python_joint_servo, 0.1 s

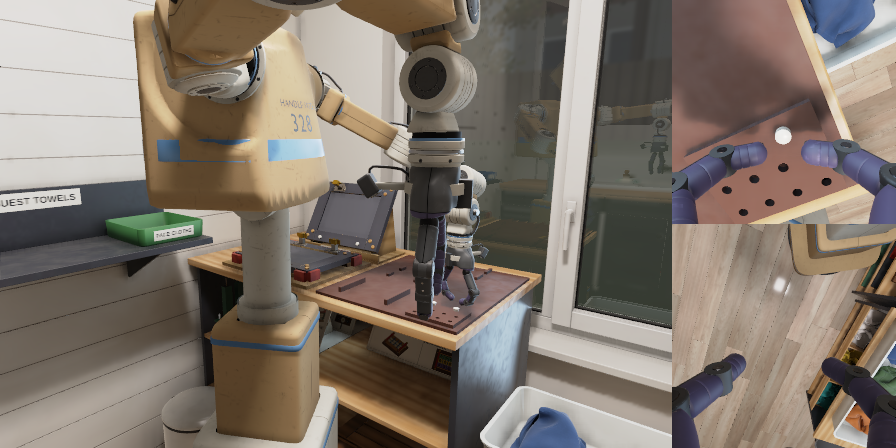R joints 103 54 -103 122 -84 5 78, 323 -332 1132, 0 0 -100, 17 99 0, 61, tips 0 -39 146, 0 38 147. L joints 61 25 -89 63 -67 -18 -109, 406 260 900, 0 0 -100, 61 -79 0, 24, tips 0 21 130, 0 -20 131. Torso joints 706. Base. Camera 308 -832 1310, -18 96 -19, 98 19 0
right.servo_j([1.802, 0.941, -1.800, 2.136, -1.463, 0.089, 1.355])
right.gripper.move(0.061)
right.move_thumb(0.000, -0.039, 0.146)
right.move_index(0.000, 0.038, 0.147)
left.servo_j([1.059, 0.444, -1.548, 1.106, -1.165, -0.315, -1.898])
left.gripper.move(0.024)
left.move_thumb(0.000, 0.021, 0.130)
left.move_index(0.000, -0.020, 0.131)
torso.move(0.706)
base.move(0.000, 0.000, 0.000)

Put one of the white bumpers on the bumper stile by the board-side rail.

right.move_index(0.000, 0.039, 0.147)
left.servo_j([1.058, 0.449, -1.547, 1.113, -1.165, -0.316, -1.897])
